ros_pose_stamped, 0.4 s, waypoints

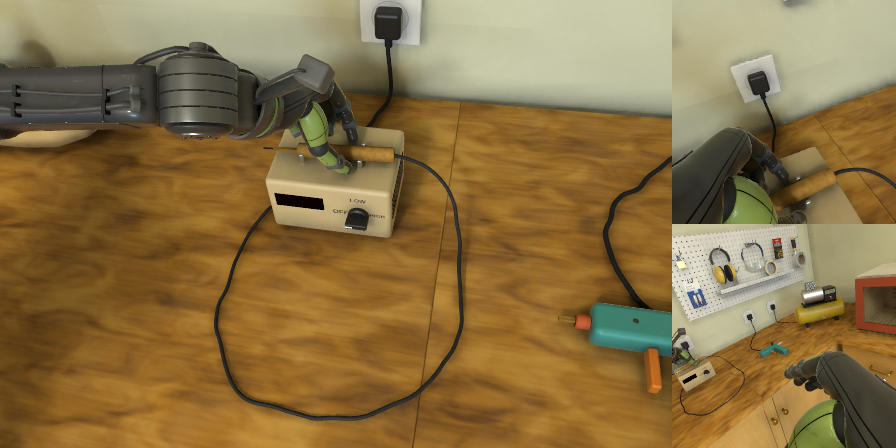R 392 -32 311, -29 73 -62, 87 47 15, 96, tips 15 -12 123, 21 106 124, 4 106 125, -13 107 122, -28 104 102. L 398 717 101, 42 6 -91, 0 -100 -7, 20, tips 16 -22 124, 15 -71 125, 7 -44 68, -10 -42 60, -22 -40 54. Camera 532 238 585, -20 59 -78, 97 22 -8
right_pose: {position: {x: 0.3919, y: -0.0320, z: 0.3113}, orientation: {x: -0.433, y: -0.788, z: -0.281, w: 0.336}}
right_gripper: {position: 0.0960}
right_thumb: {thumb_x: 0.0149, thumb_y: -0.0120, thumb_z: 0.1231}
right_index: {index_x: 0.0211, index_y: 0.1056, index_z: 0.1242}
right_middle: {middle_x: 0.0039, middle_y: 0.1063, middle_z: 0.1253}
right_ring: {ring_x: -0.0126, ring_y: 0.1067, ring_z: 0.1216}
right_little: {little_x: -0.0282, little_y: 0.1043, little_z: 0.1022}
left_pose: {position: {x: 0.3982, y: 0.7166, z: 0.1011}, orientation: {x: -0.976, y: 0.008, z: -0.215, w: 0.034}}
left_gripper: {position: 0.0197}
left_thumb: {thumb_x: 0.0163, thumb_y: -0.0225, thumb_z: 0.1241}
left_index: {index_x: 0.0151, index_y: -0.0705, index_z: 0.1250}
left_middle: {middle_x: 0.0067, middle_y: -0.0439, middle_z: 0.0679}
left_ring: {ring_x: -0.0097, ring_y: -0.0419, ring_z: 0.0595}
left_little: {little_x: -0.0217, little_y: -0.0400, little_z: 0.0544}

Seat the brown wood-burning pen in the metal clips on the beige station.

right_pose: {position: {x: 0.3917, y: -0.0318, z: 0.3112}, orientation: {x: -0.433, y: -0.788, z: -0.281, w: 0.336}}
left_pose: {position: {x: 0.3972, y: 0.7147, z: 0.1205}, orientation: {x: -0.976, y: 0.008, z: -0.215, w: 0.035}}
left_gripper: {position: 0.0241}
left_thumb: {thumb_x: 0.0150, thumb_y: -0.0180, thumb_z: 0.1242}
left_index: {index_x: 0.0149, index_y: -0.0717, index_z: 0.1250}
left_middle: {middle_x: 0.0067, middle_y: -0.0441, middle_z: 0.0729}
left_ring: {ring_x: -0.0098, ring_y: -0.0407, ring_z: 0.0652}
left_little: {little_x: -0.0217, little_y: -0.0400, little_z: 0.0571}
